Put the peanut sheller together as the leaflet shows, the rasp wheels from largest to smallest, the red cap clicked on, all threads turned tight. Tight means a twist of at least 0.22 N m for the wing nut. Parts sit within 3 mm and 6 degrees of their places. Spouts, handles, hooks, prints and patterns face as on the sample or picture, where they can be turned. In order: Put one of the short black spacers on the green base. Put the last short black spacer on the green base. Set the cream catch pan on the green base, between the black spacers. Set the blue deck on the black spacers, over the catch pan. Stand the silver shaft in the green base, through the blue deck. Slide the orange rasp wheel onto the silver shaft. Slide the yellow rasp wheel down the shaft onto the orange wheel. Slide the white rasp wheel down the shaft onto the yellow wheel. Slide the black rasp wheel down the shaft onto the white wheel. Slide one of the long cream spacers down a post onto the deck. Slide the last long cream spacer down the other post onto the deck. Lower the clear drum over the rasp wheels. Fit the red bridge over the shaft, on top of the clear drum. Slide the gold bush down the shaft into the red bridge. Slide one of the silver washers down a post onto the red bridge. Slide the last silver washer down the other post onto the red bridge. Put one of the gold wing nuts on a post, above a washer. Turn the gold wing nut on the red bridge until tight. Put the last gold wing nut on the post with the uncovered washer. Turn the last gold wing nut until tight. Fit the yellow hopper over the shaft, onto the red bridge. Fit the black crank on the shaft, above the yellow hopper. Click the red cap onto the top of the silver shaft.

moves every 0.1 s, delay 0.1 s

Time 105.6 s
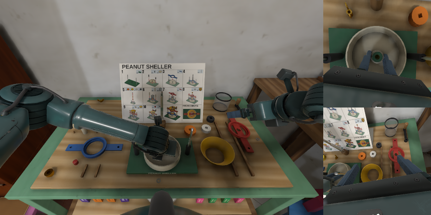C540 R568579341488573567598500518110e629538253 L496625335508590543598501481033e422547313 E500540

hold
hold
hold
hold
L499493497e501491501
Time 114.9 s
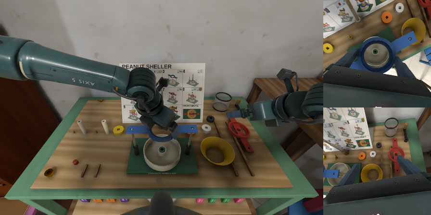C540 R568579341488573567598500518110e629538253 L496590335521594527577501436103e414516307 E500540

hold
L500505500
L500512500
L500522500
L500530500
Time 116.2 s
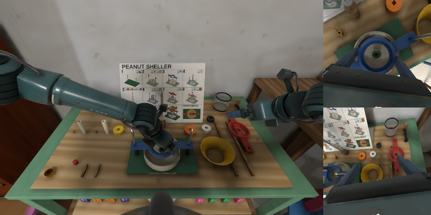C540 R568579341488573567598500518110e629538253 L496614335521594527577501436103e418529311 E500540

hold
L500501500500500500507
hold
hold
hold
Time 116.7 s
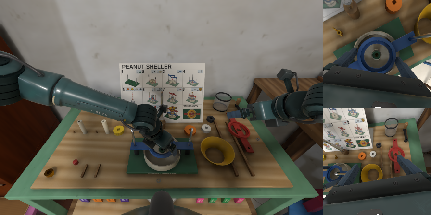C540 R568579341488573567598500518110e629538253 L496615335522594527577501436110e418529311 E500540

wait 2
L498492498
L496484496
L495477497500499500500
L495472501499496500500
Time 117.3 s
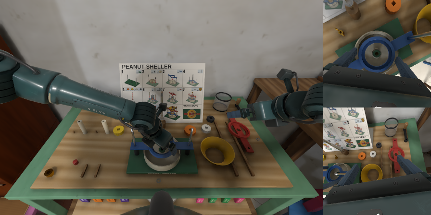C540 R568579341488573567598500518110e629538253 L495610334522594527577501436110e416525310 E500540

L497468513496491501500
L500466527494487501500
L502465534494485501500
L502465535494483502500
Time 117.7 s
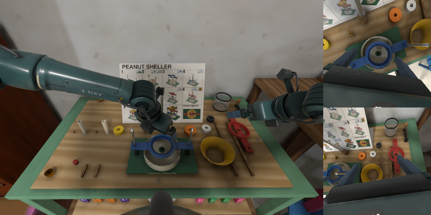C540 R568579341488573567598500518110e629538253 L494598340518595525584499446110e416521309 E500540

L502465535495483502500e521486502
L501465535495483502500
L501464536495483502500
L501466535496483503500
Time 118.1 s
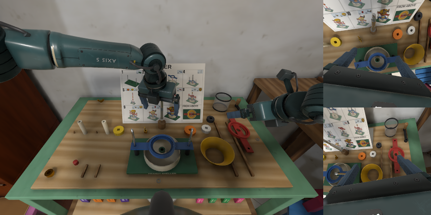C540 R568579341488573567598500518110e629538253 L494581357508598519596497473110e427515310 E500540

L501467533497484503500
L501470530497486502500
L501478523498489501500
L500486515499493501500
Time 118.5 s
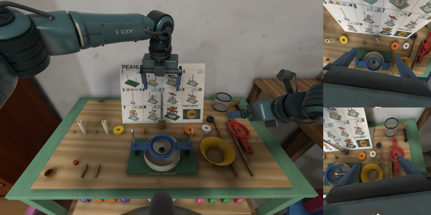C540 R568579341488573567598500518110e629538253 L495567370501599515600500495110e441514311 E500540

L500493508500497501500
hold
hold
hold
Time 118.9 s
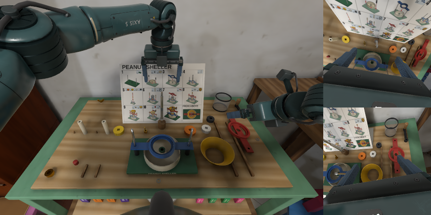C540 R568579341488573567598500518110e629538253 L495565373500599514600501499110e444514311 E500540

hold
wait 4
L500502501500500500497
L500505501
L500509501500500500497
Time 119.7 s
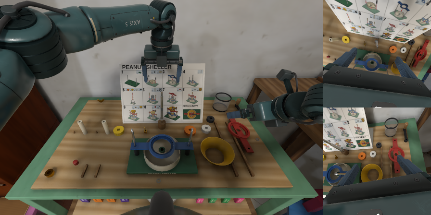C540 R568579341488573567598500518110e629538253 L495565373500599514600501499107e444515311 E500540

L499511502
L499514502500500500497
L500516502
L500516502500500500497
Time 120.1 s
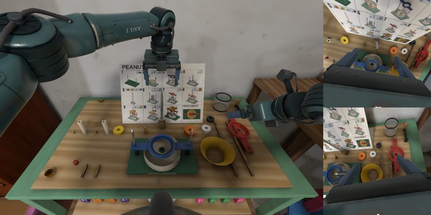C540 R568579341488573567598500518110e629538253 L495571374500599514600501499101e444517312 E500540

L501516503
L500515502500501500497
L500513502
L500511502501500500497
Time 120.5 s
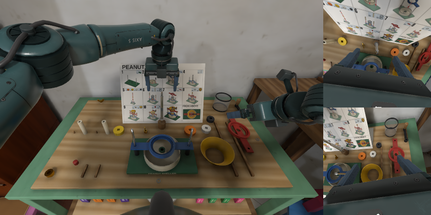C540 R568579341488573567598500518110e629538253 L495577375500599514600501498095e444521312 E500540

L500510501
L500509501500500500497
L500508502
L500506501500500500497
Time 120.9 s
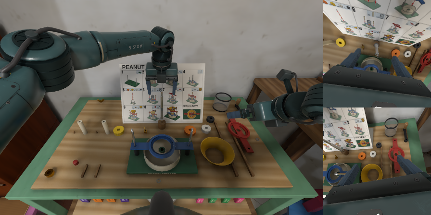C540 R568579341488573567598500518110e629538253 L495582376500599515600501498089e444523313 E500540

L500505500
L500503500500500500497
hold
L500499500500500500497
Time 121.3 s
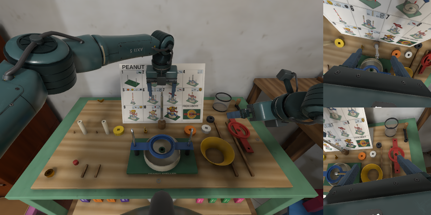C540 R568579341488573567598500518110e629538253 L495583376500599515600501498083e444524313 E500540

hold
L500500500500500500497
hold
L500501500500500500497
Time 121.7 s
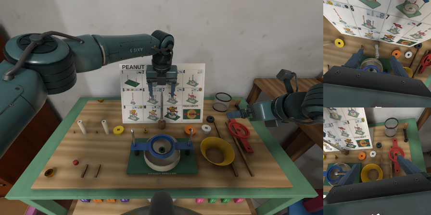C540 R568579341488573567598500518110e629538253 L495583376500599515600501498077e444524313 E500540

hold
L500500500500500500497
hold
L500500500500500500497
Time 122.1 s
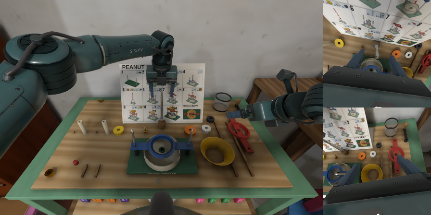C540 R568579341488573567598500518110e629538253 L495583376500599515600501498071e444524313 E500540

hold
L500500500500500500495
hold
L500500500500500500495
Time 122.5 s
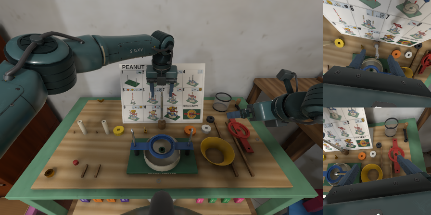C540 R568579341488573567598500518110e629538253 L495583376500599515600501498063e444524313 E500540

hold
L500500500500500500495
hold
L500500500500500500495
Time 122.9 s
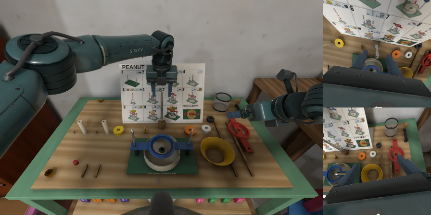C540 R568579341488573567598500518110e629538253 L495583376500599515600501498053e444524313 E500540

hold
L500500500500500500495
hold
L500500500500500500495
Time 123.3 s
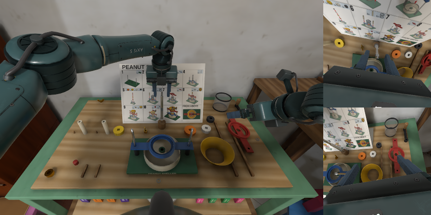C540 R568579341488573567598500518110e629538253 L495583376500599515600501498043e444524313 E500540

hold
L500500500500500500495
hold
L500500500500500500495
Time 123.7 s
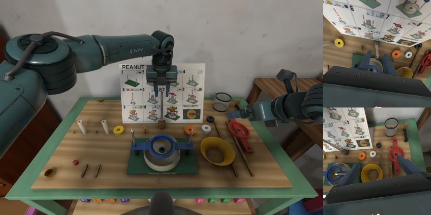C540 R568579341488573567598500518110e629538253 L495583376500599515600501498033e444524313 E500540

hold
L500500500500500500495
hold
L500500500500500500495
